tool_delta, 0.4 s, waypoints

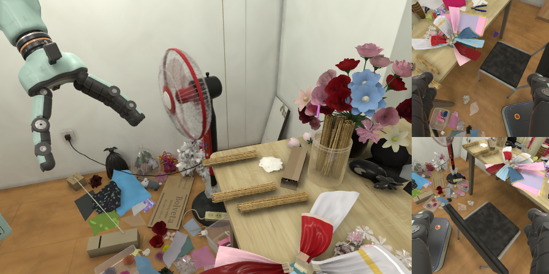R -363 315 -77, 44 66 61, 84 -7 -54, 152, tips 0 -92 177, 15 90 178, -15 90 178. L -233 271 433, 47 77 -43, -68 0 -74, 152, tips 0 92 177, 15 -91 178, -15 -91 178. Camera 1346, -4 56 83, 100 8 0

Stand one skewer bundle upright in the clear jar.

L502492502502502508495t500493500i500508500m500508500
